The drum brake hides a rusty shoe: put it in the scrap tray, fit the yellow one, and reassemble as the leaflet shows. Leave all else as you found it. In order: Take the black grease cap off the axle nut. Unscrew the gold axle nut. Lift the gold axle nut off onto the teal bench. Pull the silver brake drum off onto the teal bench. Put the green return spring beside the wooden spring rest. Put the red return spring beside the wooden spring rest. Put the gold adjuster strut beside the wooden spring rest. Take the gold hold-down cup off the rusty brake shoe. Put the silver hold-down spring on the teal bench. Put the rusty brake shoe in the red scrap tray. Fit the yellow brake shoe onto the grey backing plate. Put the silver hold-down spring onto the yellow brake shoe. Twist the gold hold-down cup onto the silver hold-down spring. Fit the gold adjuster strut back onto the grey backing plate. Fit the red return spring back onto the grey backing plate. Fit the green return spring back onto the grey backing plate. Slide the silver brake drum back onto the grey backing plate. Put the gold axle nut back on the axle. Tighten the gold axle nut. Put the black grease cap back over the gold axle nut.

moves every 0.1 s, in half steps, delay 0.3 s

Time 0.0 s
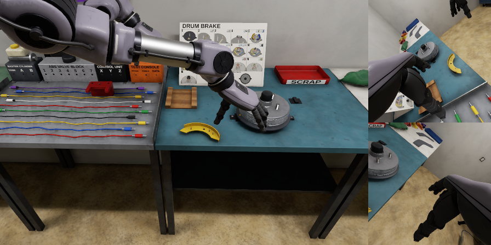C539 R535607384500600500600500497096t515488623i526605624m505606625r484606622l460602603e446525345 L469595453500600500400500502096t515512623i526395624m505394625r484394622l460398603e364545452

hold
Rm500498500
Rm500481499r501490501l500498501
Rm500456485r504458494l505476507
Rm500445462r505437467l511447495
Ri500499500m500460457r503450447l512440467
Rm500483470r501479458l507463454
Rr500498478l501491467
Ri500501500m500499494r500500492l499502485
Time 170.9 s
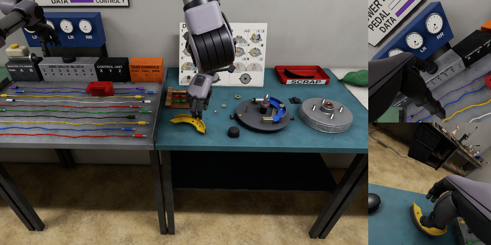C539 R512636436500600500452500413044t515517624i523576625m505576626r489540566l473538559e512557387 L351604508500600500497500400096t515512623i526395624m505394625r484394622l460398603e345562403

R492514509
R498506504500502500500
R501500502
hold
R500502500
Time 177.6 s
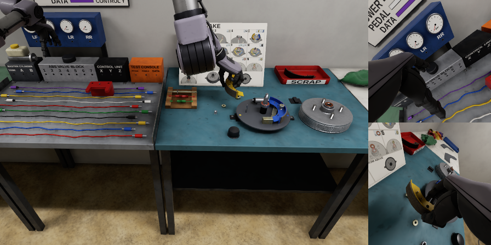C539 R544632479500600501600500498028t514525624i522568625m505568625r488542556l472540551e506565400 L351603508500600500497500400096t515512623i526395624m505394625r484394622l460398603e346562403

B458474502
B464478502
B478486501
R498498507500500500500 B492494500
hold
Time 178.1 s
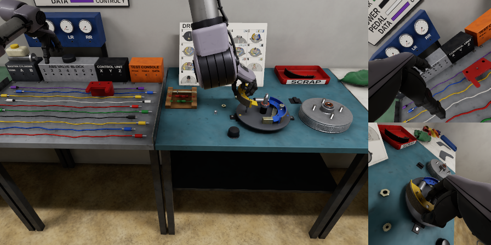C539 R556632460500600501600500498028t514525624i522568625m505568625r488542556l472540551e517565381 L363604488500600500498500400096t515512623i526395624m505394625r484394622l460398603e357562383

R498500504
hold
hold
hold
hold
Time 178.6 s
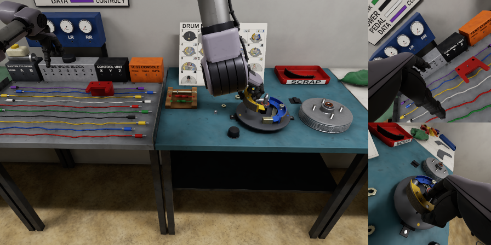C539 R559632454500600500600500499028t514525624i522568625m505568625r488542556l472540551e521565375 L366603483500600500498500400096t515512623i526395624m505394625r484394622l460398603e361562377

R503500500500496500500m500490497
R504504499500494500500
R503506498
R502510499
R500510500
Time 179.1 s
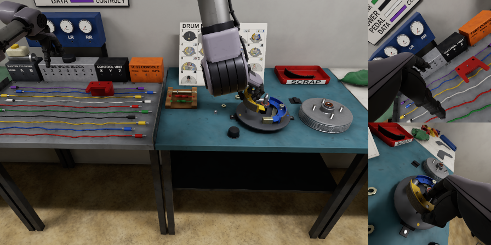C539 R559632454500600500600500500028t514525624i522568625m505568625r488542556l472540551e521565375 L366603483500600500498500400096t515512623i526395624m505394625r484394622l460398603e361562377

R500510500
R500510500
R500510500
R500510500
R500510500
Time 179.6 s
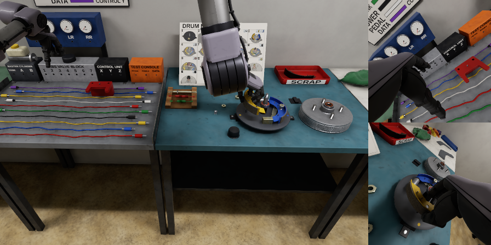C539 R560635454500600500600500501028t514525624i522568625m505568625r488542556l472540551e521565375 L366603483500600500498500400096t515512623i526395624m505394625r484394622l460398603e361562377

R498512501
R498512501
R500510500
R502510499
R502510499
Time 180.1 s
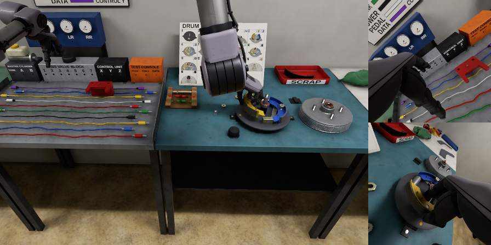C539 R560638454500600500600500501028t514525624i522568625m505568625r488542556l472540551e520566376 L366603483500600500498500400096t515512623i526395624m505394625r484394622l460398603e361562377

R500510500
R501510502
R501510502
R500510500
R500510500
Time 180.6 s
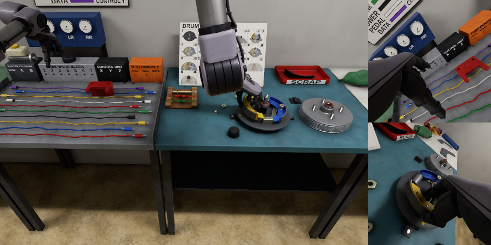C539 R560641454500600500600500501028t514525624i522568625m505568625r488542556l472540551e519566377 L366603483500600500498500400096t515512623i526395624m505394625r484394622l460398603e361562377

R500510500
R501510502
R500510500
hold
R500502500
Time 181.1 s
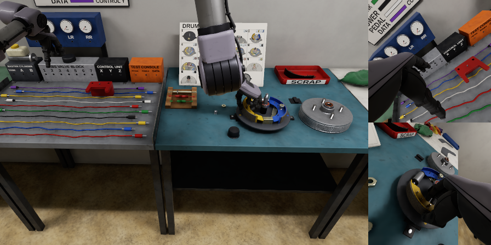C539 R560644454500600500600500501028t514525624i522568625m505568625r488542556l472540551e518567378 L366603483500600500498500400096t515512623i526395624m505394625r484394622l460398603e361562377

hold
R500498500
hold
R500500500
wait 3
R500498500t502519495i499490498m500491498
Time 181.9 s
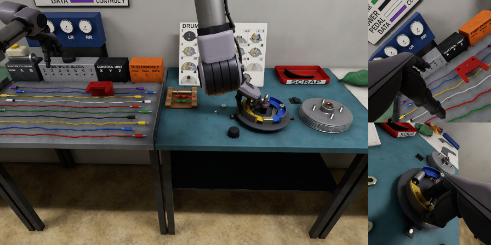C539 R560645454500600500600500501028t514525624i522568625m505568625r488542556l472540551e518567379 L366604483500600500498500400096t515512623i526395624m505394625r484394622l460398603e361562377

Rt501509498i500496499m500496499
Rt500499500i500500499m500500499
Ri500501500m500500499
Rm500501500
R500494500t500500499i500501500m500501500
R500472500t500499500i500502500m500502500
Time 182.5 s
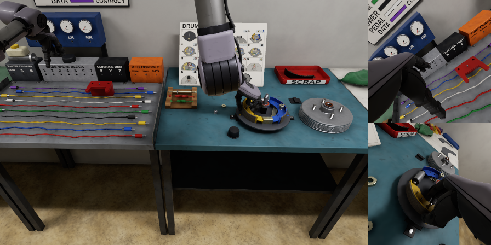C539 R560645454500600500600500501031t514523624i522569625m505569625r488542556l472540551e518567379 L366603483500600500498500400096t515512623i526395624m505394625r484394622l460398603e361562377

R500448500t500497500i500503500m500503500
R501426502
R501416502t500499500i500502500m500502500r500499504l500499503
R500426500r500498506l501498505
R500448500498500501500t501500500r500498507l501498506
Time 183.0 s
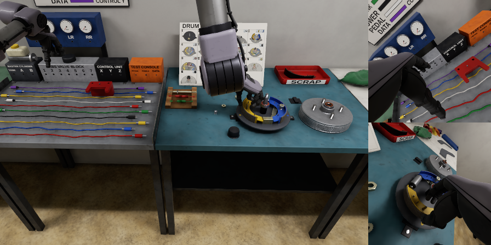C539 R560639454500600500600500501035t514521624i523571625m505571626r488542556l472540551e519566377 L366603483500600500498500400096t515512623i526395624m505394625r484394622l460398603e361562377

R500472500r500499505l500499505
Rr500500504
hold
hold
hold
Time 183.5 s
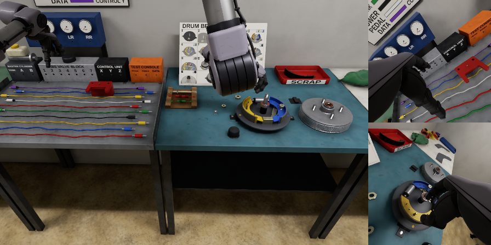C539 R560623454500600500600500501038t515520624i523573625m505573626r489540564l473537558e525563373 L366604483500600500498500400096t515512623i526395624m505394625r484394622l460398603e361562377

hold
Rt500499501i500502501m500499499
Rt500493502i501510502m500490495
Rt500481502i502520502m500475477
Rt500474499i503526499m500474462
Rt500476497i502520497m500483460
Ri501511497m500494477
Rm500500489
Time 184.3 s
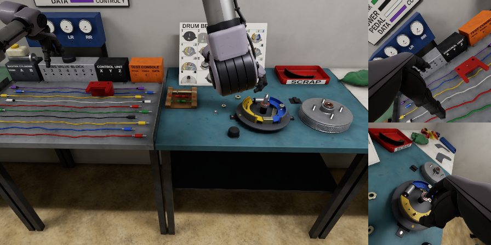C539 R560623454500600500600500501046t515511626i524584628m505560617r489540566l473538559e525563373 L366603483500600500498500400096t515512623i526395624m505394625r484394622l460398603e361562377

Rm500500495
hold
hold
R500476500t500508501i500497500
R494460502500494500500t500511501i499494500
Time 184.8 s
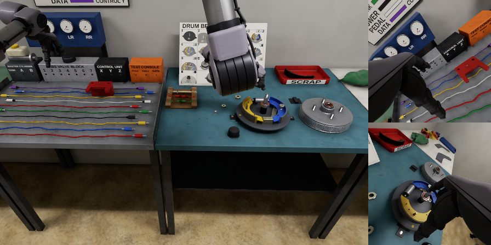C539 R560623454500600500600500501070t515488623i526602625m505544577r489540566l473538559e525563373 L366603483500600500498500400096t515512623i526395624m505394625r484394622l460398603e361562377

R474486509500466500500t500513501i499492500
R451530515500436500500t500511500i499493499
R436552516500422500500t500511500i499493499
R436554516500420500500t500511500i499491500
R436554518501418502500t500511500i499490500
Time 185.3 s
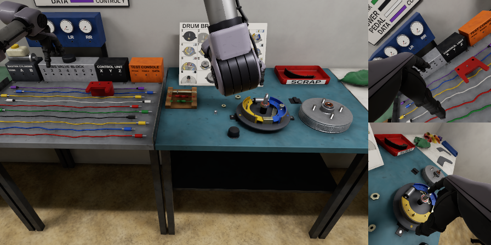C539 R558619455500600500599500511055t515499624i525595626m505543575r489540566l473538559e524562371 L366604483500600500498500400096t515512623i526395624m505394625r484394622l460398603e361562377

R436554518501418502500t500511500i499490500
R438554517501420502500t500510500i499490500
R442550516501426502500t500508500i499490500
R457540513503444500500t500507500i499489500
R472532509503464500500t500506500i500494500
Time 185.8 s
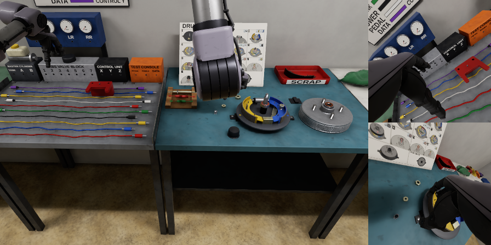C539 R541633460500600499567501575031t515515624i524581626m505543575r489540566l473538559e514561364 L366604483500600500498500400096t515512623i526395624m505394625r484394622l460398603e361562377

R487518502501482502500t500502500i500495500
R496506501t500499500
Rt500505499i499492498m500500499
Rt500501500i500499500
Rt500503499i500497499
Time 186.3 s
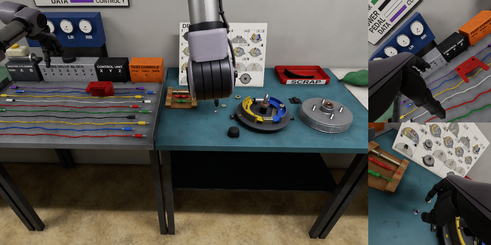C539 R531642462500600500528500596015t515526624i522568626m505543575r489540566l473538559e512562366 L366603483500600500498500400096t515512623i526395624m505394625r484394622l460398603e361562377

Rt500499501i500503501
hold
R497502500m500500501
hold
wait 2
R502520499
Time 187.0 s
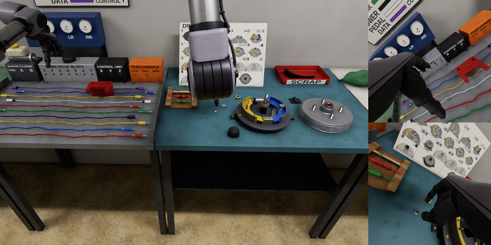C539 R531642462500600500528500596012t515527625i522565626m505543574r489540566l473538559e512562366 L366604483500600500498500400096t515512623i526395624m505394625r484394622l460398603e361562377

R503542500
R502552499
R500546500
R500534500
R500520500
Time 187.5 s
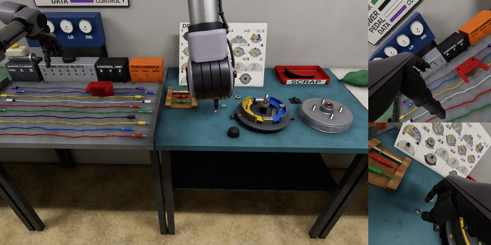C539 R531647462500600500528500596012t515527625i522565626m505543575r489540566l473538559e511563367 L366604483500600500498500400096t515512623i526395624m505394625r484394622l460398603e361562377

hold
R500502500
hold
hold
Rt500504500i500497500
